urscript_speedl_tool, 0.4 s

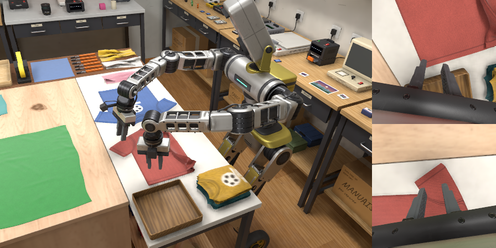R -225 831 1055, -15 98 -12, -57 1 82, 31. L -72 834 886, 4 100 5, 100 -3 -8, 30. Base. Camera 1767, 3 58 81, 100 -5 0

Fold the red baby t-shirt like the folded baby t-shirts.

speedl(in_tool([0.031, 0.001, 0.046, 0.01, 0.15, -0.09]), a=5) # right
rq_move(190) # right
speedl(in_tool([-0.019, -0.022, 0.033, 0.07, -0.08, -0.60]), a=5) # left
rq_move(186) # left
set_base([0.000, 0.000, 0.000])
